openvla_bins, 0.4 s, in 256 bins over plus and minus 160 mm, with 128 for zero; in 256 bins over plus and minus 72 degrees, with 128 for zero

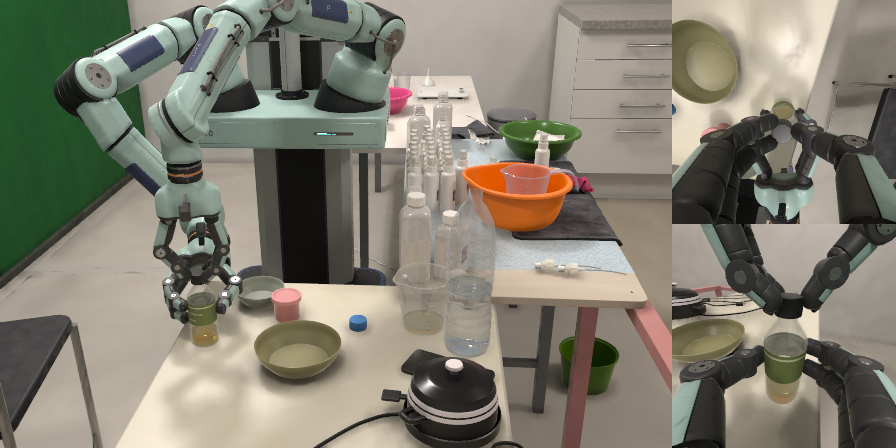R -250 154 1346, 14 61 -78, -99 8 -12, 43, tips 0 -33 176, 15 32 178, -15 34 178. L -254 84 1305, 3 92 39, -98 10 -16, 15, tips 0 20 176, 15 -16 177, -15 -19 177. Camera 737, -3 -92 -39

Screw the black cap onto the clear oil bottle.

128 128 128 128 128 128 48 128 128 128 128 128 128 128 128 128 127 128 130 129 195 157 1 128 128 128 128 128 128 128 128 128
